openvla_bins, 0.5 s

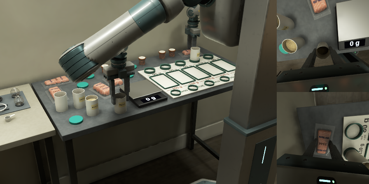R 339 -260 2075, 1 88 47, 27 45 -85, 51. L -81 34 1436, 1 88 47, 88 -23 42, 54. Base. Camera 761, -1 -88 -47

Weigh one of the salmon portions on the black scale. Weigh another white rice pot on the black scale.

128 127 127 128 128 128 60 127 116 122 128 128 128 92 128 128 128
